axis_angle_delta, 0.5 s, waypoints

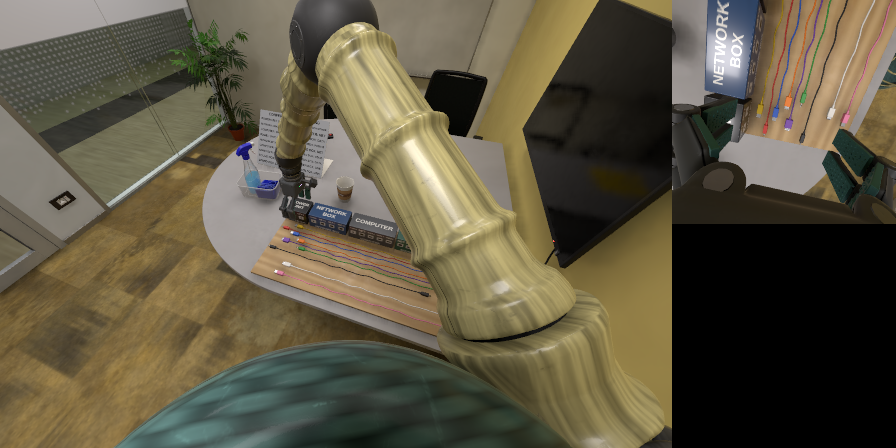R 820 34 211, -1 -1 -100, -85 52 1, 112. Camera 128 -12 887, 65 -10 -75, -15 -99 0

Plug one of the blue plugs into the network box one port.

position: -0.1 2.0 -1.5; rotation: 0.10 -0.28 0.95 3.3
